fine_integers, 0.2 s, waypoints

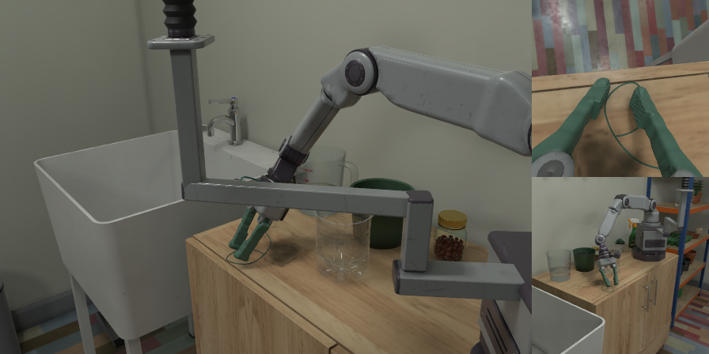R 315 475 32, -22 48 -85, 90 43 0, 26. Camera -526 299 519, 92 13 -37, 13 -99 -3
31496,47539,3208,-14101,-22387,-4052,2643

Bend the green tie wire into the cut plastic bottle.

30656,47612,3321,-16519,-21183,-4573,1843
